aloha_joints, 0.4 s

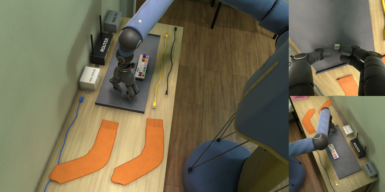R joints 104 2 -111 94 -68 12 11, 705 177 37, 0 0 -100, -99 17 0, 18, tips 0 -21 158, 15 20 160, -15 19 160. Torso joints 564. Camera 315 925 1098, 22 -58 -79, -89 -44 8
[1.812, 0.037, -1.940, 1.639, -1.195, 0.209, 0.197, 0.12, 0.000, -0.021, 0.158, 0.015, 0.020, 0.160, -0.015, 0.019, 0.160, 0.564]

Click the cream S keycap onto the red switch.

[1.799, 0.030, -1.947, 1.631, -1.196, 0.201, 0.204, 0.12, 0.000, -0.021, 0.158, 0.015, 0.020, 0.160, -0.015, 0.019, 0.159, 0.564]
